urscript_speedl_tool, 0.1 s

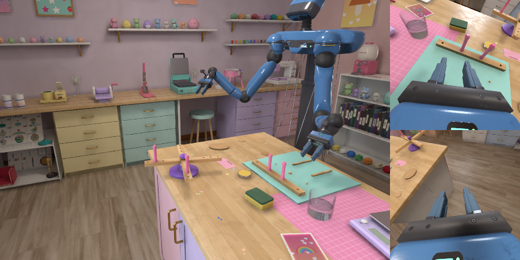R 33 364 1895, -46 59 -67, -83 0 56, 40. L 493 481 1040, -68 53 -50, -60 -1 80, 40. Base. Camera 594, 0 33 95, 100 1 0

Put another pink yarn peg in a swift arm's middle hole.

speedl(in_tool([0.000, 0.000, 0.000, 0.00, 0.00, 0.00]), a=5) # right
rq_move(146) # right
speedl(in_tool([0.000, 0.000, 0.000, 0.00, 0.00, 0.00]), a=5) # left
rq_move(146) # left
set_base([-0.001, 0.088, -0.27])
